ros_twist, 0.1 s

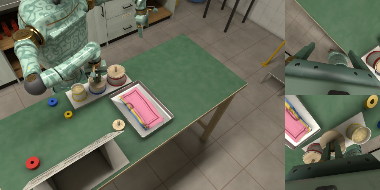R 431 -153 984, 0 -1 -100, -70 -72 1, 13. L 450 330 1016, 18 3 -98, 17 -99 0, 110. Base. Camera 997 -743 1905, -26 54 -80, 87 49 5

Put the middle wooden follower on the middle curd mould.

right_twist: {linear: {x: -0.071, y: 0.060, z: -0.008}, angular: {x: 0.00, y: 0.00, z: 0.00}}
right_gripper: {position: 0.007}
left_twist: {linear: {x: 0.000, y: 0.000, z: 0.000}, angular: {x: 0.00, y: 0.00, z: 0.00}}
left_gripper: {position: 0.110}
cmd_vel: {linear: {x: 0.000, y: 0.000}, angular: {z: 0.00}}
